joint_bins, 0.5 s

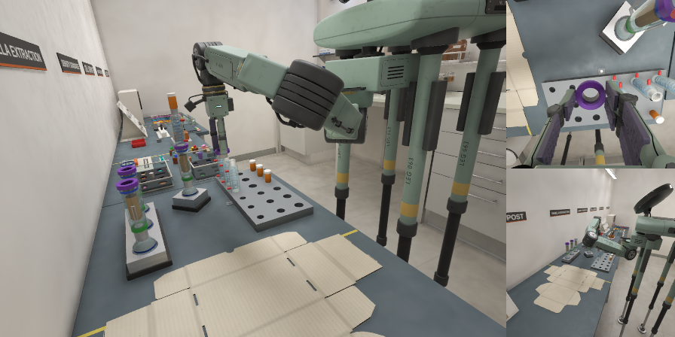R joints -42 107 65 120 62 102 -78, 563 -141 994, 0 0 -100, -11 -99 0, 42. Torso joints 608. Base. Camera 758 586 1200, -34 -87 -36, -91 40 -8

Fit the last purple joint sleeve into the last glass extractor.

149 134 148 50 147 140 168 84 128 128 128 128
